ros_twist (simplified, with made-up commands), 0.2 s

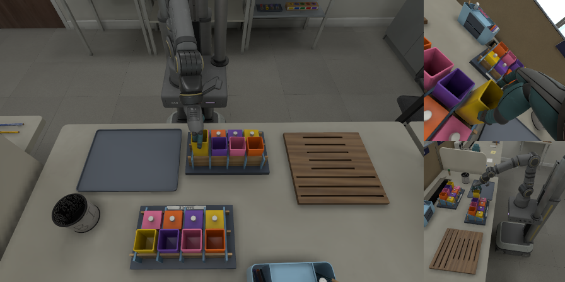R 481 86 142, 0 5 -100, 100 1 0, 29, tips 12 10 104, 12 66 105, 6 37 53. Base. Camera 856 127 694, -55 -1 -83, 0 100 -1

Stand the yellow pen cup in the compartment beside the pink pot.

twist: {linear: {x: 0.000, y: 0.008, z: -0.020}, angular: {x: -0.08, y: -0.01, z: 0.00}}
gripper: {position: 0.014}
thumb: {thumb_x: 0.000, thumb_y: 0.000, thumb_z: 0.000}
index: {index_x: 0.000, index_y: 0.000, index_z: 0.000}
middle: {middle_x: 0.000, middle_y: 0.000, middle_z: 0.000}
cmd_vel: {linear: {x: 0.000, y: 0.000}, angular: {z: 0.00}}
